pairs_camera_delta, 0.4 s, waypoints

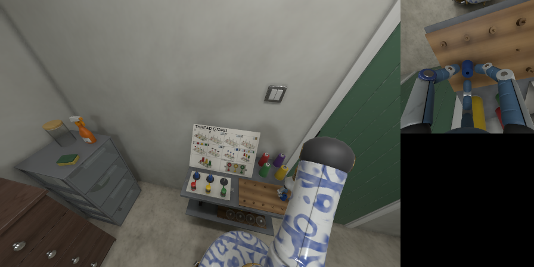R 472 339 736, 0 77 64, -54 -54 65, 33, tips 0 -25 147, 21 12 146, -21 13 147. Base. Camera 784, 0 -76 -65

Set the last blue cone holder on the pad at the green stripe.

position x=+0 y=+8 z=+8 rotation rx=+0.1 ry=+0.0 rz=-0.1 grip=+1 thumb thumb_x=+0 thumb_y=+0 thumb_z=+0 index index_x=+0 index_y=+0 index_z=+0 middle middle_x=-1 middle_y=+0 middle_z=+0
